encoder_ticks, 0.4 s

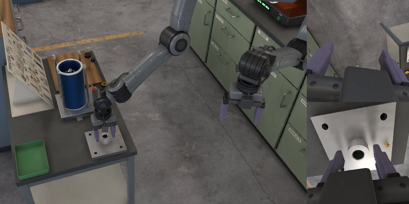R joints 11 3 56 56 18 -63 80, 296 -544 49, 0 0 -100, -46 89 0, 60. L joints 24 -12 -38 89 13 -115 28, 461 -55 393, 0 0 -100, 0 -100 0, 94. Torso joints 646. Base. Camera 1310 -266 1191, -74 -6 -67, -11 99 4
2177,2080,2691,2682,2248,1327,2963,60,2318,1909,1616,3055,2194,739,2363,94,646,0,0,2048

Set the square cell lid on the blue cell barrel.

2192,2100,2709,2612,2228,1377,2969,31,2318,1909,1616,3055,2194,739,2363,94,646,0,0,2048
